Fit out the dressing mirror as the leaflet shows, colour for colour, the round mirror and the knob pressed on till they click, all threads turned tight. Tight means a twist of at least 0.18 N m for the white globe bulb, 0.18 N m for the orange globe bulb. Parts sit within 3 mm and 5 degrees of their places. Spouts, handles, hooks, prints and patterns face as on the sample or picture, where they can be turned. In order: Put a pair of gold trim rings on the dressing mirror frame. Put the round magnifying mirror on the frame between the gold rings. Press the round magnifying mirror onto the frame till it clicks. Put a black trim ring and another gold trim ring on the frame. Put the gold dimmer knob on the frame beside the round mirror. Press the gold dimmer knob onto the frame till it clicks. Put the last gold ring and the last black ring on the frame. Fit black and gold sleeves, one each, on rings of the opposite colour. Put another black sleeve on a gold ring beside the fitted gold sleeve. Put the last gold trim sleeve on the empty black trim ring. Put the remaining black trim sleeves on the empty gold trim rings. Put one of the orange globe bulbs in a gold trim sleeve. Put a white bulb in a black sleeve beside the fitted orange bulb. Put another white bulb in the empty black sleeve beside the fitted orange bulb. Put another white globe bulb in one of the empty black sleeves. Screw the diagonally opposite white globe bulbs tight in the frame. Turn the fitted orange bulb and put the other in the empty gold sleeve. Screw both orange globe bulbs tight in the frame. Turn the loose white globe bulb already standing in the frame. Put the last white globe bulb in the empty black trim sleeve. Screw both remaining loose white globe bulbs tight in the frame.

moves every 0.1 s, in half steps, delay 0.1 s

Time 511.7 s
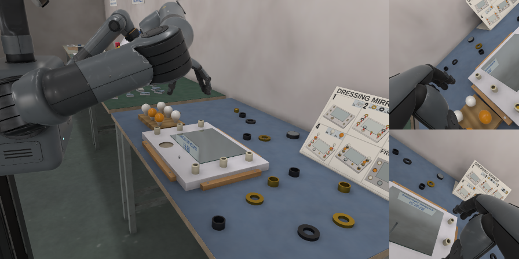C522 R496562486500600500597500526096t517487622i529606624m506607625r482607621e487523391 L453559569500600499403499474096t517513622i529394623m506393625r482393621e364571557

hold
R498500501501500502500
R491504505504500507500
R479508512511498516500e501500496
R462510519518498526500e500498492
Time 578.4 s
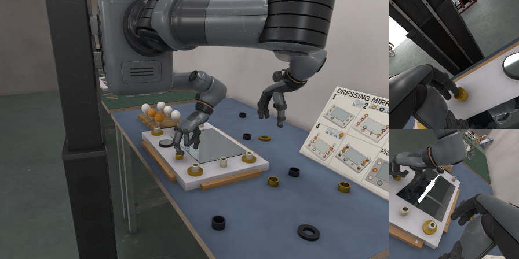C522 R562578466500600500465500594068t517504624i527589625m506589624r487541567e539507366 L497615488502600501582497557048t516486624i526422625m506421625r487460566e461567564

L502528501i500499500
L502534501i500499500
L504540501
L505544503i500496502
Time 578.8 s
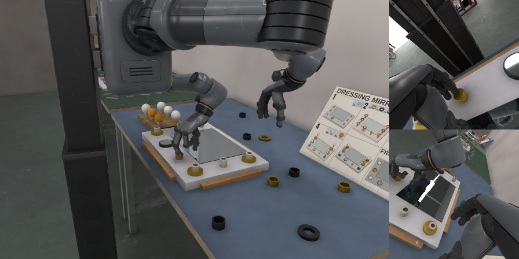C522 R561578466500600500465500594068t517504624i527589625m506589624r487541567e539507366 L496616487500600500583500556046t516486624i526425623m506421625r487460566e461567564

L504500501500500500500
R504502501 L504500501500500500500i500494504
Li500496501
Li500500499
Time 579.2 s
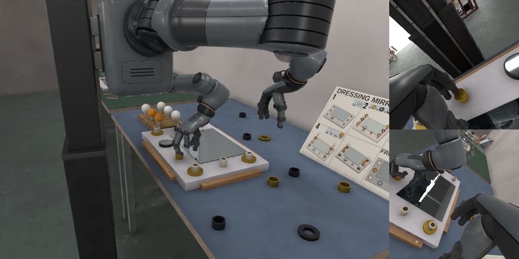C522 R562579466500600500465500594068t517504624i527589625m506589624r487541567e539507366 L497616487497600500583503556049t516486624i527420625m506421625r487460566e462568564

hold
hold
R505504480500494500500t500497500i500503500m500503500 L500500500t500504500i500495501m500496500
R509508458500486500500 L502494501t500510500i501488501m500490500
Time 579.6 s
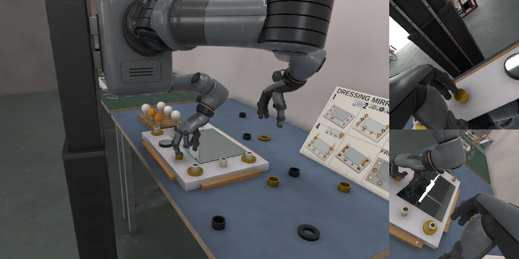C522 R562578464500600500463500593070t517504624i527589625m506589624r487541567e538507365 L497616487498600500583501556050t516486624i527420624m506420625r487460566e462568564

R511522437500480500500 L508482506501496498500t500512500i502483500m500488500
R512540420500474500500i500501500m500501500 L516472512501492498500i501490499
R514550411501470502500 L539480528500484500500i500498500
R515554408501470502500 L563492546500478500500i500502500
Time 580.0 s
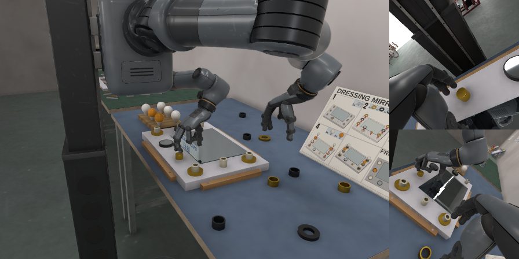C522 R565586447500600501447500585074t517501624i528592625m506592624r487541567e534507361 L501611490499600500579500562074t516498624i528406625m506408625r487460566e462566566

R517556408498468501500e493510491 L577500557500474500500
R518556410498468501500e499508496 L579504559500472500500i500501500
R515556408500468500500 L582506560500470500500
R513556409500468500500 L580508560500472500500
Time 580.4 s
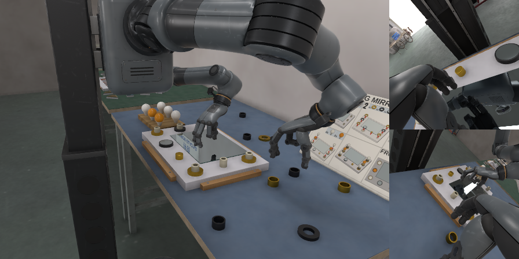C522 R568598427499600501428499570074t517501624i528592625m506592624r487541567e532510359 L518612503499600500564501577074t516498624i528408625m506408625r487460566e464563568

R515554408499468498500 L580508560500472500500
R515556408498468499500 L582506560501470498500
R515556415498470501500 L579506559501472498500
R513554421500472500500 L580508560500472500500
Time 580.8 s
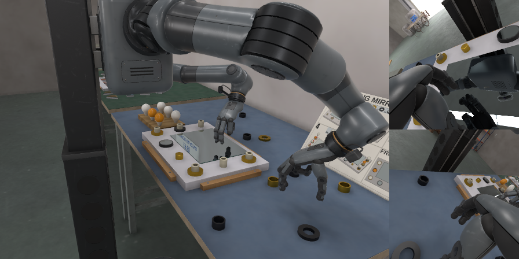C522 R572611407499600501414499551074t517501624i528592625m506592624r487541567e532515360 L536613516499600500546501589074t516498624i528408625m506408625r487460566e469560569

R510548439500478500500 L582508562500470500500
R506538463498484499500 L580506560501470498500
R503522482498490499500 L580506560501472498500
L580506560502472499500
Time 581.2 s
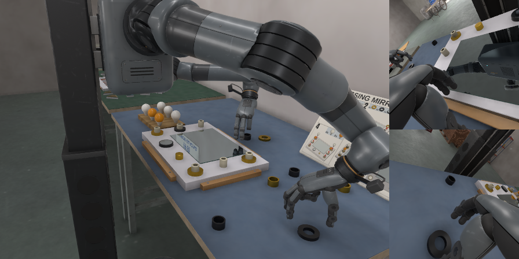C522 R573619398500600500408499539074t517501624i528592625m506592624r487541567e533520361 L554615529499600499525501597074t516498624i528408625m506408625r487460566e478558567

R500500500 L580506560502470499500
L580508560501470498500
L577510557501474498500
L571512551501476498500
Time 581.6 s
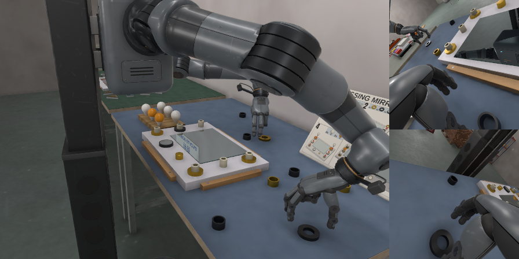C522 R573619398500600500408500539074t517501624i528592625m506592624r487541567e533520361 L571616542499600499503501600074t516498624i528408625m506408625r487460566e489554563

L553516539501480498500
L535518527502484499500
L516512514
hold
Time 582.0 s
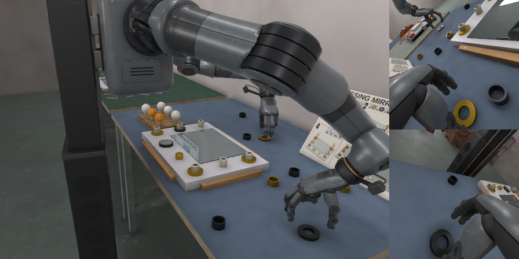C522 R573619398500600500408500539074t517501624i528592625m506592624r487541567e533520361 L580619548499600499492501600074t516498624i528408625m506408625r487460566e498550559

hold
hold
R500514500t500501500i500498500m500497500e509502508 L501514498499500498500t501499500i500503500m500502500
R500528500t500503500i500495500m500495500 L502528493t501497500i500505500m500505500
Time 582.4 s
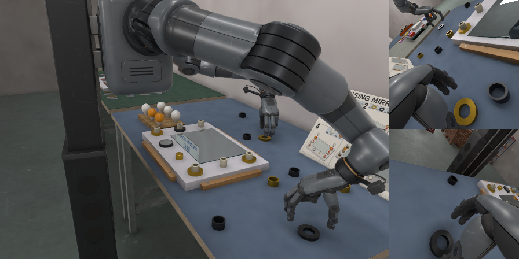C522 R573620398500600500408500539073t517501624i528591625m506591624r487541567e534520362 L580621548500600499492501600073t516498624i528409625m506409625r487460566e498550558

R501534502m500495500 L500530494498500501500t500497500
R500532500t500503500i500495500m500495500 L501526496t500496500i500505500m500505500
R499522498t500503500i500495500m500495500 L500520500i500505500m500505500
R499512498t500503500i500495500m500495500 L500512500t500496500i500505500m500505500
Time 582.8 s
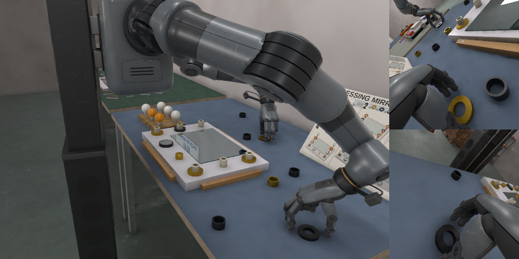C522 R573627398499600500408499539063t517505624i527585625m506584624r487541567e535524364 L580627547500600498492502600062t517494624i527415625m506415625r487460566e500550555

R500508500t500503500i500495500m500495500 L500506500i500505500m500505500
Rt500503500i500495500m500495500 L500506500t500496500i500505500m500505500
R500506500t500504500i500495500m500495500 Li500505500m500505500
Rt500504500i500495500m500495500 Lt500496500i500505500m500506500
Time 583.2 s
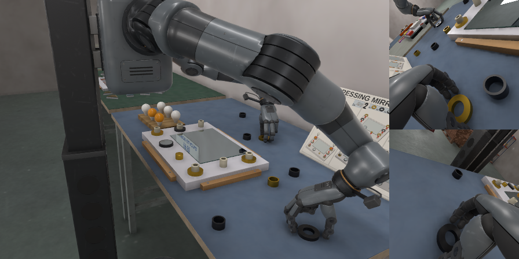C522 R573627398500600500408500539057t517506624i527580625m506579624r487541567e535525365 L580627547500600499492501600055t517492624i526421625m506420625r487460566e501550554

Rt500504500m500495500 Lt500496500i500505500m500506500
Rt500505500i500495500m500495500 Lt500495500i500505500m500506500
Rm500495500 Li500505500m500506500
R502506499502500499500t500505500i500495500m500495500 Lt500495500i499505500m500506500
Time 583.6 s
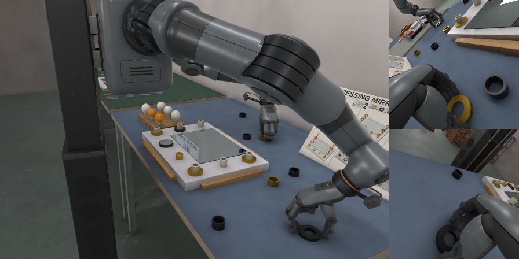C522 R573627398500600500408500539052t517508624i526579625m506573624r487541567e535525365 L580627547500600499492501600048t517491624i526425625m506427625r487460566e501550554

Rt500501500i499495500m500501500 Lt500499500i499506500m500501500
Ri499494500m500501500 Lt500498500i500502500m500501500
R502506499 Lt501492500i500503499m500503499r500500499
R502502499i499494500 L499502502t501487499i500505499m500506498r500500497
R502490499i499493499 L499490502t501484498i499507498m500507497
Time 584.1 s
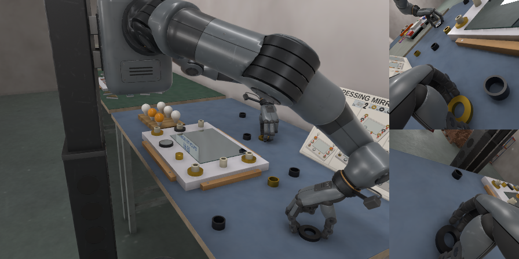C522 R573627398499600501408499539051t517508624i526577625m506573625r487541567e535525364 L580627547500600498492502600046t517490624i526427625m506428625r487460566e501550554

R501474504i499493499 L496474501m500507498r500500497
R486460525500498500500i499494500 L476460505500504500500t501485499i499508499m500508498r500500497
R470456548500496500500t500506500i500498500m500498500 L448454513500512500500r500500497
R458462570500496500500t501512499i500497499m500495499r500500497 L421460521500516500500r500500497
